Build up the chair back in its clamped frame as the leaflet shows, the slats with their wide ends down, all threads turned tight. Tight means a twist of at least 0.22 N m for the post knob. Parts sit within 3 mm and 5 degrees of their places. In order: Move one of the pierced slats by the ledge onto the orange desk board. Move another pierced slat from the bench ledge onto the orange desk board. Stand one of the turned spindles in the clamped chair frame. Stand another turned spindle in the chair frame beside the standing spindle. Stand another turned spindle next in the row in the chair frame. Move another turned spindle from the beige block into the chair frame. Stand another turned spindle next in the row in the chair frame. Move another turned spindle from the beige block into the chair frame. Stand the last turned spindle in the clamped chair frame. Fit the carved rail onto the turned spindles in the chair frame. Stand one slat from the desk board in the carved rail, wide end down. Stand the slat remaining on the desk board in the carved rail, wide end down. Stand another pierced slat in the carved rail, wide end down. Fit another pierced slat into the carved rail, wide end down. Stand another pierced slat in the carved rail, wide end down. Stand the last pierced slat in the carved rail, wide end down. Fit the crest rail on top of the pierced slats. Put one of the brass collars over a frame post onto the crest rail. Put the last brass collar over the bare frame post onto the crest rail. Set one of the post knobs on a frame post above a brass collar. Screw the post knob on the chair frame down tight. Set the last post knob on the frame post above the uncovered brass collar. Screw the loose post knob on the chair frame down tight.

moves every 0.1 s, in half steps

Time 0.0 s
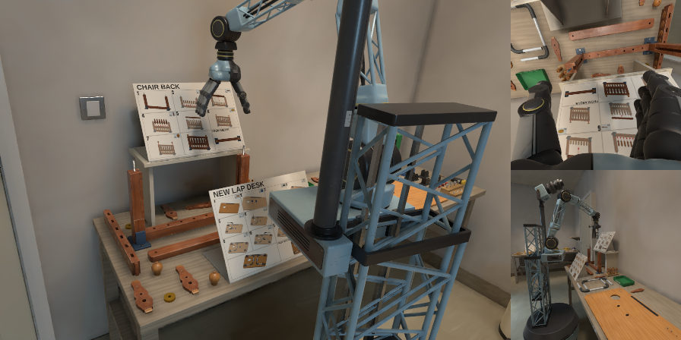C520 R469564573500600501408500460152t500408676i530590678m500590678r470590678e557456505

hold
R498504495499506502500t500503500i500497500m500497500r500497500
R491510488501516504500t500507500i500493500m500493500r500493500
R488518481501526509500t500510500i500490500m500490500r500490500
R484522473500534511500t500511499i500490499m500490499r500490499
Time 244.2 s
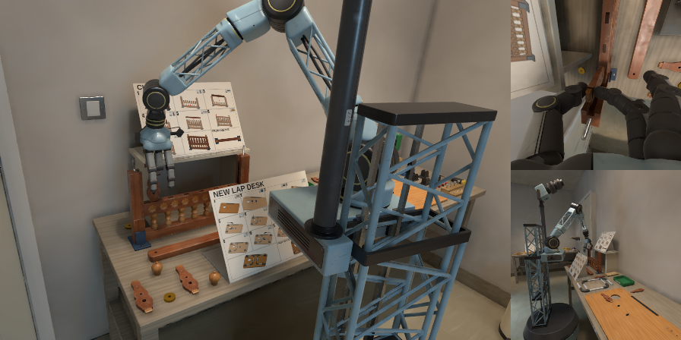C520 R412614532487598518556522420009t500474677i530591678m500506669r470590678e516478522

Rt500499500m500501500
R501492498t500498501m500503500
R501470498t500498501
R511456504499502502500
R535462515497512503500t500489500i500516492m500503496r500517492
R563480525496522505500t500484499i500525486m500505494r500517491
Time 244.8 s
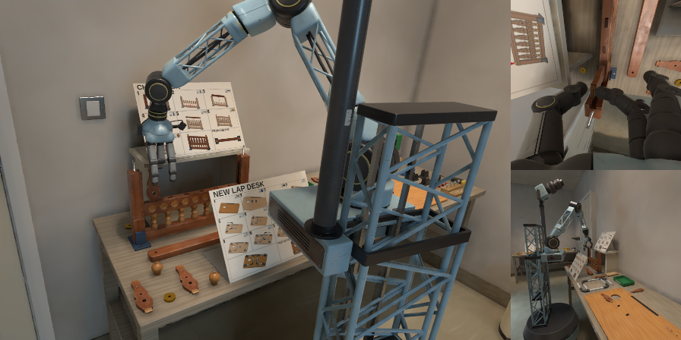C520 R416607533486598518552522418015t500471678i530593677m500509668r470593677e521474521

R585494535495530509500t500483498i500524486m500508493r500517491
R598502540494534511500t500487498i500518488m500510496r500516490
R604506542492536510500t500492498i500512491m500511498r500516489
R602508541492536510500t500497497i500508494m500512499r500513490
R602508541493536508500t500499496m500510499r500508493
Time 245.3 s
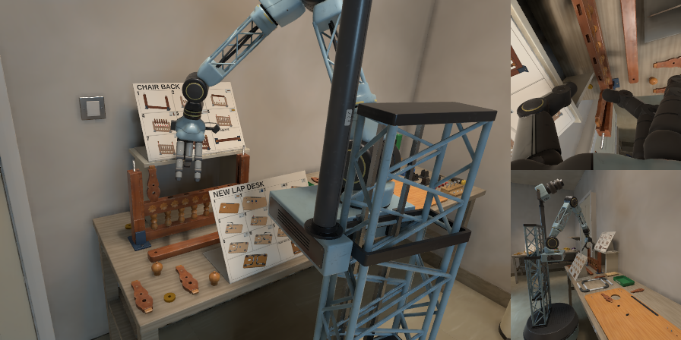C520 R441608544482597517522520405045t500454676i530623659m500522661r470620661e540463515

R602508541493536508500t500501495i500502498m500506499
R602510541492536510500t500501496
R603510540490536509500t500501496
R603508540490536509500t500501496i500503497r500501499
R602508541491534507500t500502496
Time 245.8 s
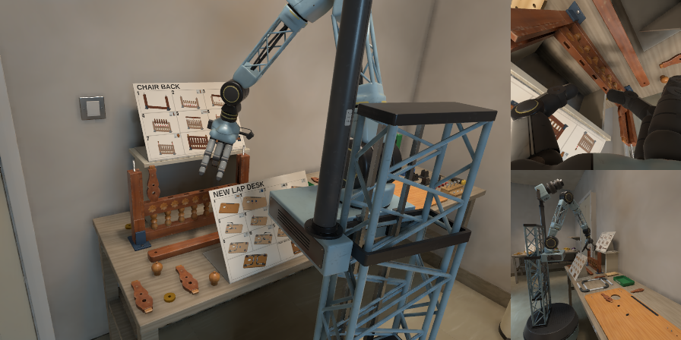C520 R469610555478596516486513402048t500457669i530622659m500528660r470624657e556457510

R600508541491534507500t500502496e543488482
R600510541490536509500t500502496i500504496e532488476
R600508541490536509500t500502496e527490478
R600508541491534507500t500502496e528492487
R596510539491534507500t500502496e530496498
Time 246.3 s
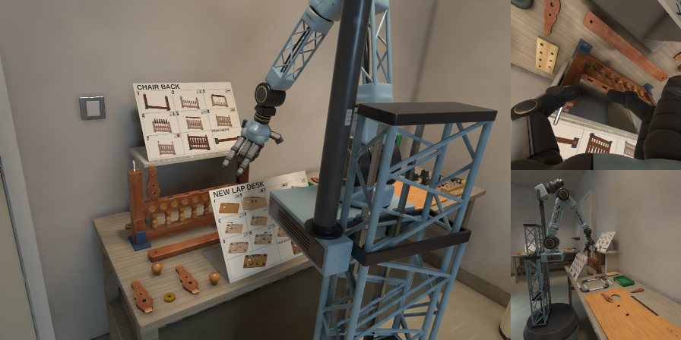C520 R497612566475596515454502411044t500461662i530622659m500528660r470624657e566455505

R593514536492534505500t500502496e531500507
R594516539492534504500t500503497e530502511
R596520539490536503500t500503498
R596524539491536501500t500503499
R596528539494538500500t500503499
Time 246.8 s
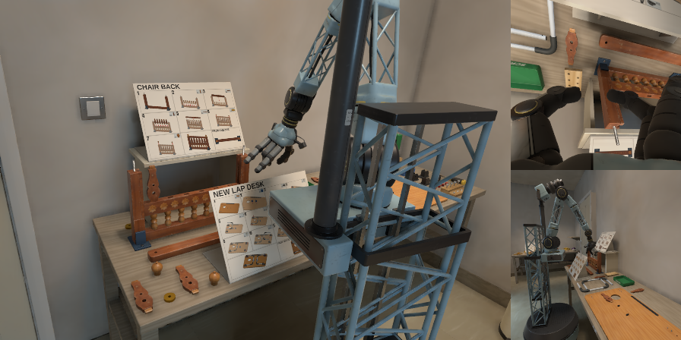C520 R523617577475596515428492431041t500464658i530622659m500528660r470624657e574455510

R596530539494538498500t500503500
R595532537495538496500t500503500
R594538539498538495500t500503500
R593540538498538493500t500503500
R591542537499538491500
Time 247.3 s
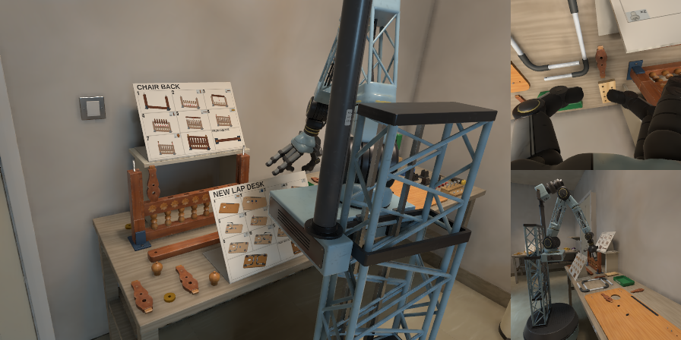C520 R550627587484597518408491462037t500468658i530622659m500528660r470624657e579459520

R588544538501538492500
R589546537502538490500
R589548537503538491500
R588548538505538491500
R591546537505538491500
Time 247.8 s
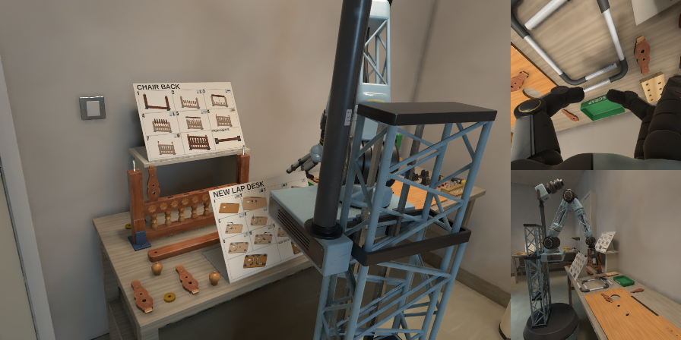C520 R574640598497597523400498497036t500469658i530622659m500528660r470624657e578466535

R589546537507538492500
R586546538507538492500
R588548538508538495500
R588548538508538495500
R591548537511538493500
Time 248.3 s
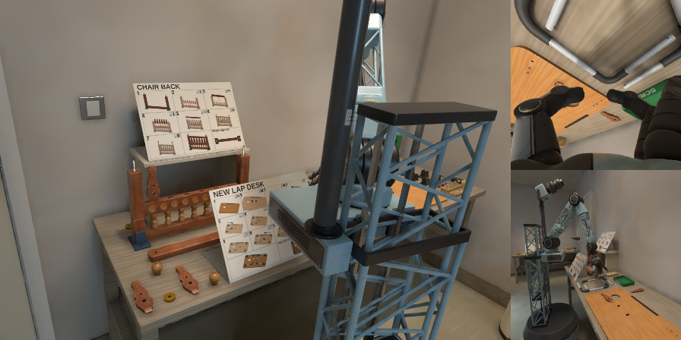C520 R600652608511596527405502532036t500469658i530622659m500528660r470624657e581477551

R588546538513536494500e526550556
R588546538513536494500e537550552
R586544538513536494500e538552548
R577542534512532496500e537550543
R570538530514528497500e535546538
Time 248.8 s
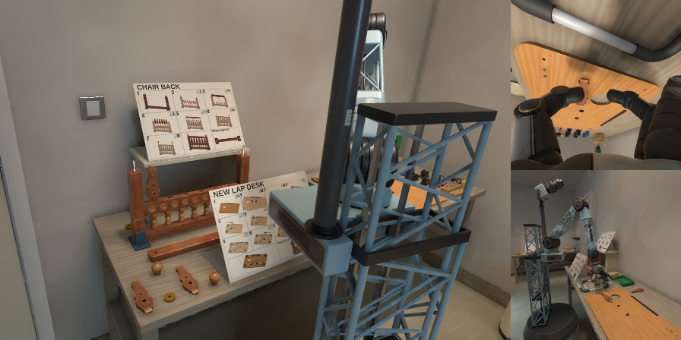C520 R624665617525592531421500562036t500469658i530622659m500528660r470624657e590490564

R561532526512524496500e534540529
R549526524511520498500e532534522
R540520519509516499500e525528518
R529516513507512498500
R514508507
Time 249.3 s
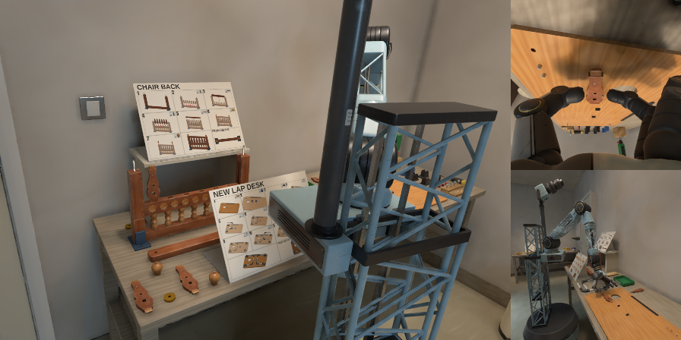C520 R637672623532589533434495575036t500469658i530622659m500528660r470624657e598499570

hold
hold
R500500500
R500504500
R502518505500498500500
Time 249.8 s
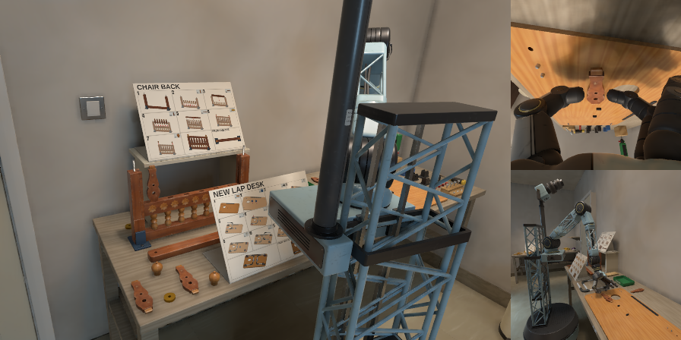C520 R638672623532588534434495575036t500469658i530622659m500528660r470624657e598500571

R504532508500496500500
R504534508502496501500
R503526503502496501500
R503512503
Ri500503498
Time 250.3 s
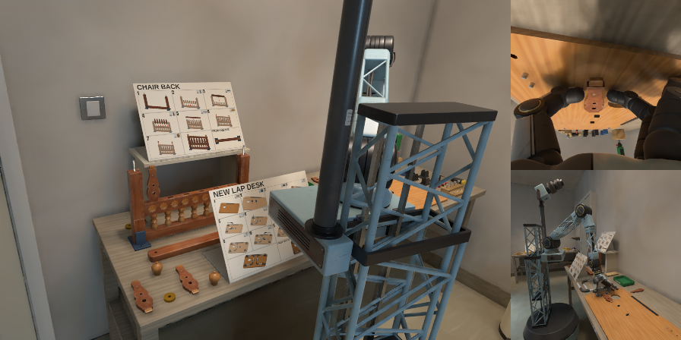C520 R638679625531588536432494573036t500469658i530623659m500528660r470624657e604505574

hold
Ri500502498
Rt500501500m500498500
Rt500505500m500494500
Rt500508500m500491500
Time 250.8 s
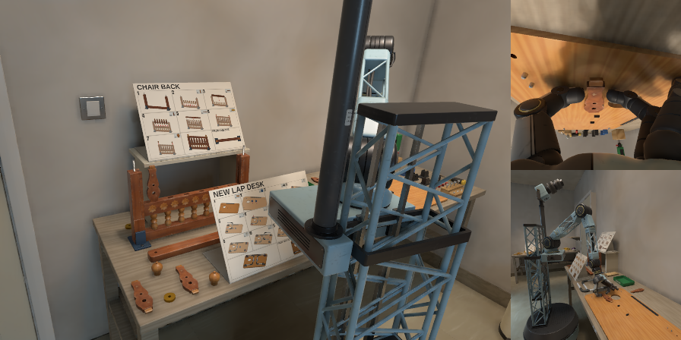C520 R639679625531588535432495573033t500470658i530625656m500527660r470624657e603505574

Rt500511500m500489500
Rt500510500m500495500
Rt500499499i500498501m500495497r500499501
Rt500504495i500494505m500485491r500494505
R500502500t500510492i500493506m500475484r500493506
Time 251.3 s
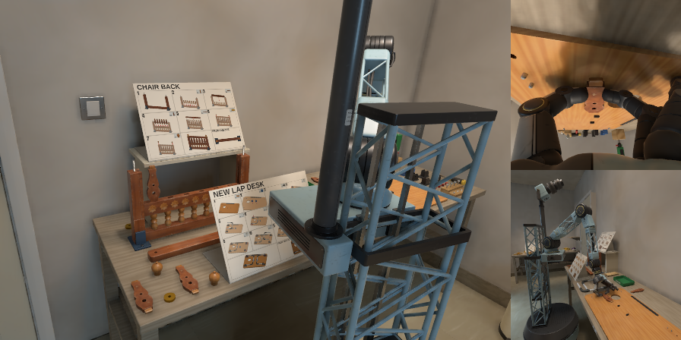C520 R638679625531588536432495573020t500475657i530623658m500519659r470622659e603505574

Rt500509494i500492506m500482490r500492506
Rt500510494i500492506r500492506
Rt500512494i500492506m500481490r500492506
Rt500513493i500492506m500479488r500492505
Rr500492505
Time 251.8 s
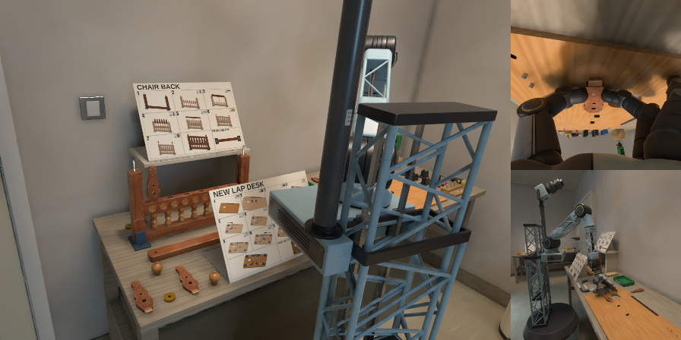C520 R638679625530588536432493573020t500475657i530620661m500518658r470610668e605505573

R498498499t500516492i500492506m500476487r500492505
R494482500r500492505
R484468503501502498500t500517492i500492506r500492505
R463460508506506502500i500492505r500492504
R443460511509508505500t500513494i500492505m500480490r500494503e473466480
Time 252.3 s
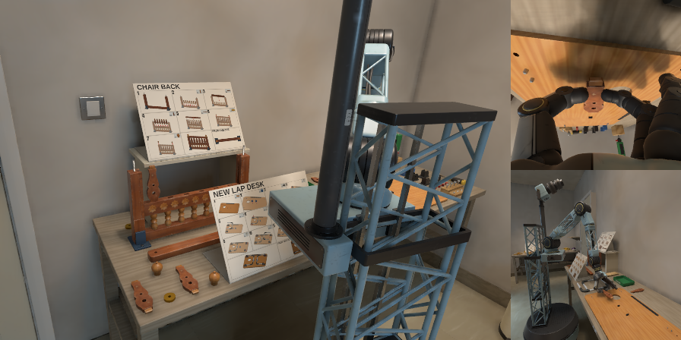C520 R633672626530588538434490575019t500476658i530610668m500519660r470598675e601500571

R427456514512510509500t500510495i500492505m500484493r500495502e470462476
R414450515514512509500t500508496i500492505m500487494r500495502e465460474
R408446518514512509500t500510495i500492504m500485492r500497501
R406448519513512511500t500511494i500491504m500482490r500499500
R407448517515512512500t500513493i500493504m500480488
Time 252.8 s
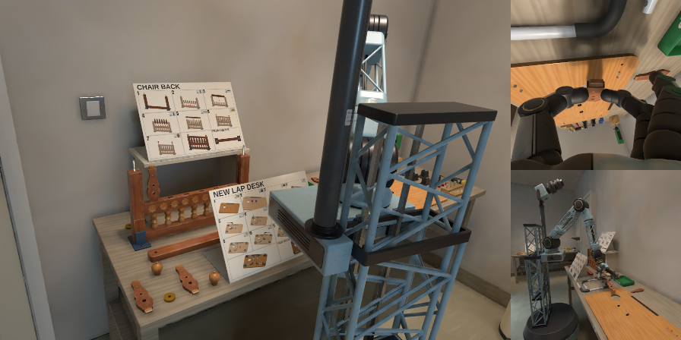C520 R609658631526585545445475579019t500476658i530597674m500518660r470593677e590490564

R407446517515512512500t500514492m500477486
R407446517514510514500t500516491m500475484r500501500e469466469
R404448518514510514500e473470469
R408448518514512514500t500518491m500474484
R407448517514512514500t500518490
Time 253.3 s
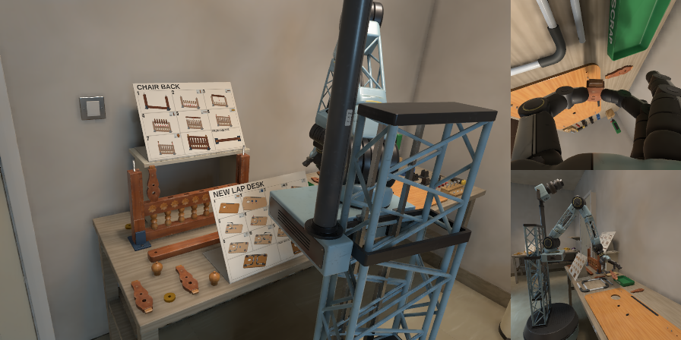C520 R583644636522581554458457580018t500476658i530595677m500518660r470594677e580481555

R405446515514510514500
R407444511513510516500
R409444505513510516500e476474466
R408444501513510517500e479474465
R409442499511510517500e478472460
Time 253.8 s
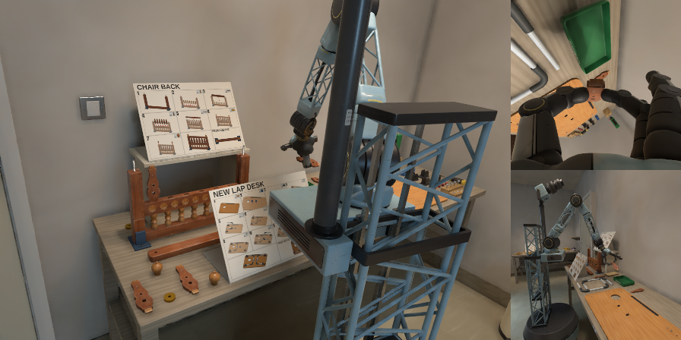C520 R557628638516577562474442577018t500477658i530595677m500518661r470594677e572473546

R409440492511510517500
R409438486510510519500
R413438483510510521500
R414436479510508521500
R416436474510508521500
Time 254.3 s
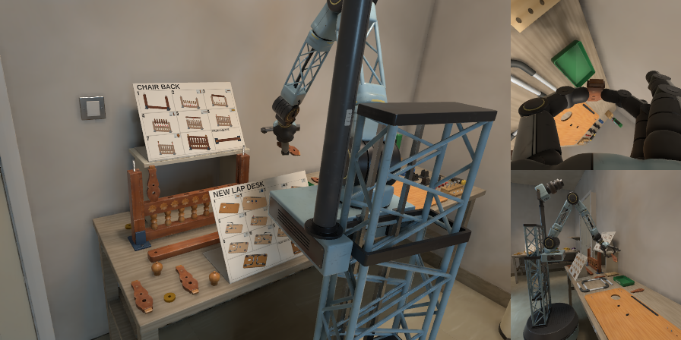C520 R533611633508573568493432573018t500477658i530595677m500518661r470594677e566466533

R417436470508508520500
R418436468508508520500
R418436468507506522500
R419436466507506522500
R419436466507508522500
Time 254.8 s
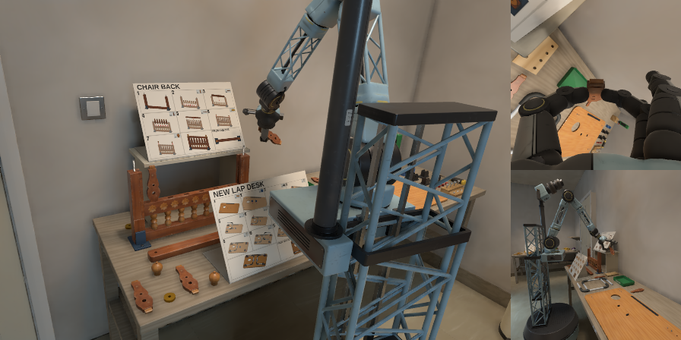C520 R510594624499568573512428568018t500477658i530595677m500518661r470594677e563459518

R419436466505508521500e500484460
R417438464505506521500e501486462
R420440462507506522500
R417446459506506524500
R415454452503506527500
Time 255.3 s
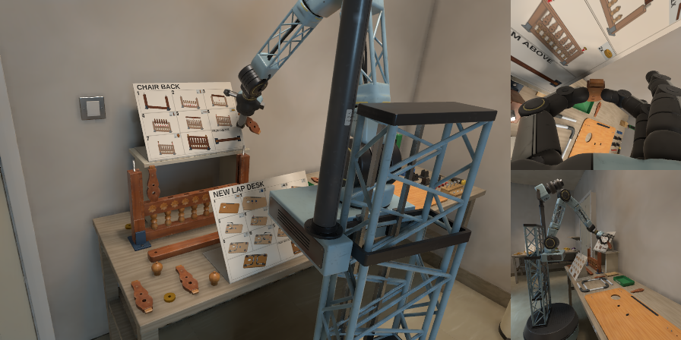C520 R487577614490563577532429563018t500477658i530595677m500518661r470594677e562456507

R416466444502508529500
R417478436502508529500
R421494431502506530500
R425508426501506532500
R431522422499506532500
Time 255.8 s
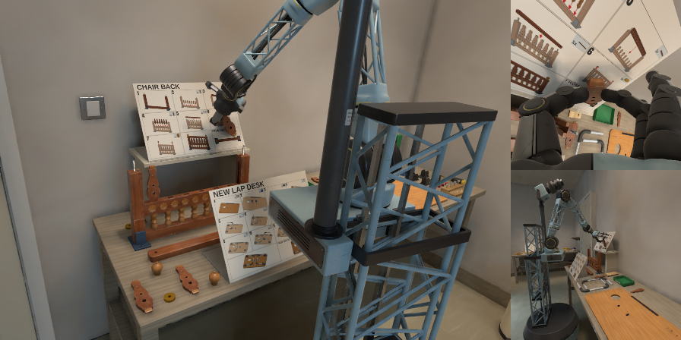C520 R465575595478558579556441559018t500477658i530595677m500518661r470594677e558455504

R436534419498504529500
R445544418496504528500
R449550418495504530500
R451554418495504530500
R450554420496504528500
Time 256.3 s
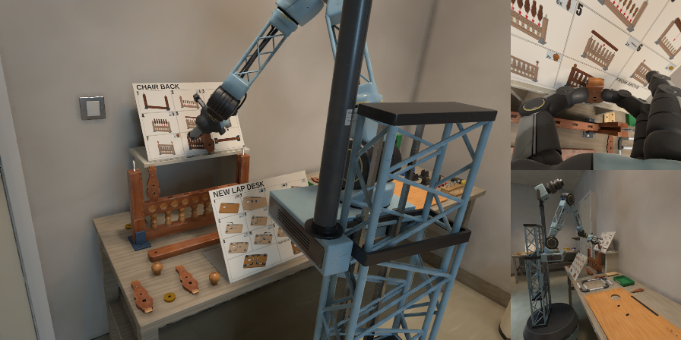C520 R450587572467552578572461557018t500476659i530595677m500518660r470594677e547459510

R450554420494502528500e442536549
R450558420494502528500
R450558420492502529500t500520486m500479492
R452554423492502529500m500486498
R455548430495502526500m500497508
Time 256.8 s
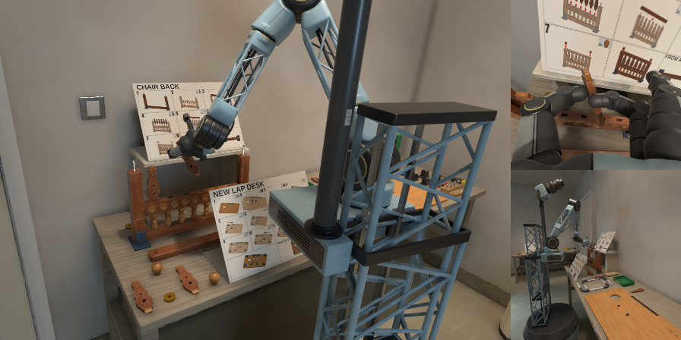C520 R436602550456547576581484557000t500475663i530595677m500498644r470594677e528471522

R458544440496502524500t500519487m500498509
R463540450495502519500t500516489i500499500m500502511r500499500
R469536461495502515500t500515491m500504512
R474532478495500513500t500513492i500499500m500507513
R480526491498500510500t500510493i500503498m500510514r500503499
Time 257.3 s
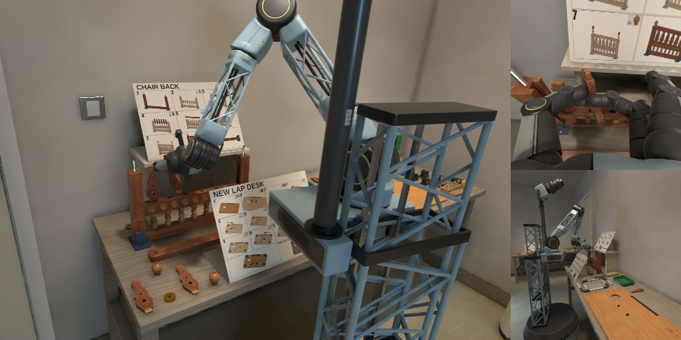C520 R427612540450543575583499556001t500475665i530593677m500499647r470593677e511484528

R490514498i500509496r500509496
Rt500512492i500512494m500507511r500512494
Rt500504498i500520489m500508504r500518490
Rt500499500i500516490m500508502r500516490
Rt500499500i500516489r500516489
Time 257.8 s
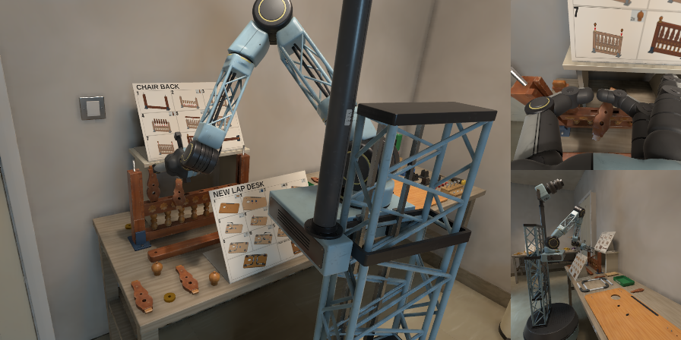C520 R426613540449542575583500556005t500484658i530615665m500513660r470613666e509486529

Ri500507494r500513490
Ri500507494m500501500
hold
Ri500505496
Ri500505496
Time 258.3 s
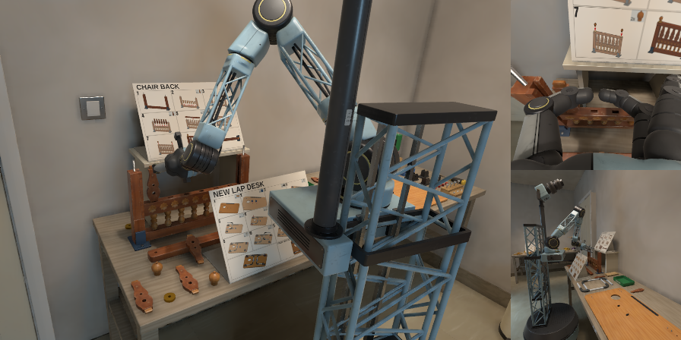C520 R426613540449542575583500556007t500484657i530620662m500515660r470623658e509486529

Ri500505496
Ri500504496
hold
Ri500503497
Ri500505496
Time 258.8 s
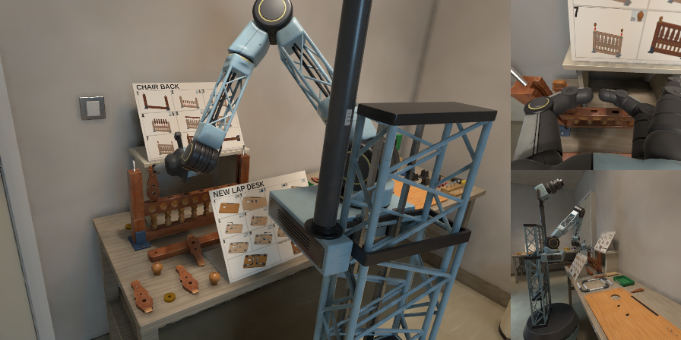C520 R426613540449542575583500556008t500484657i530621660m500515660r470623658e509486529

hold
Ri500503497
hold
hold
hold
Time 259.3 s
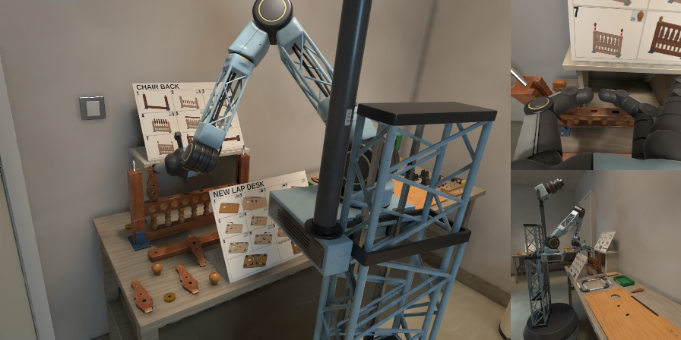C520 R426613540449542575583500556008t500484657i530625657m500515660r470623658e509486529

hold
hold
hold
hold
hold
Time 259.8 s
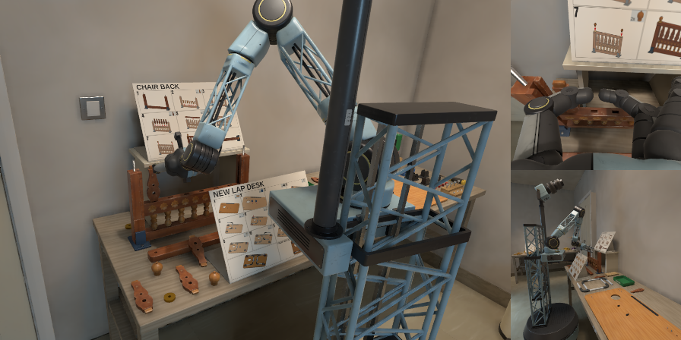C520 R426613540449542575583500556008t500484657i530625657m500515660r470623658e509486529

hold
hold
hold
B498500500
B488500500
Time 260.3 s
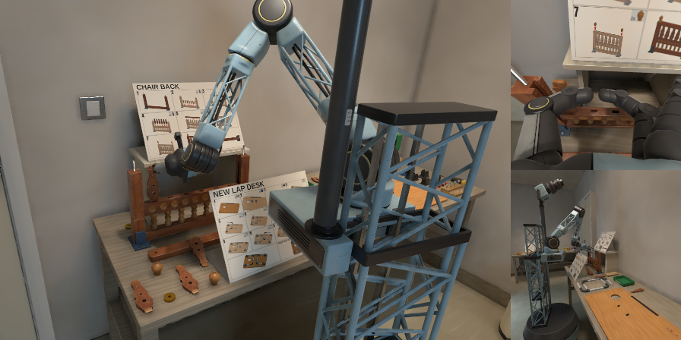C520 R426613539449542575583500556008t500484657i530625657m500515660r470623658e509486528

B472500500
B459500500
B452500500
B453500500
B461500500
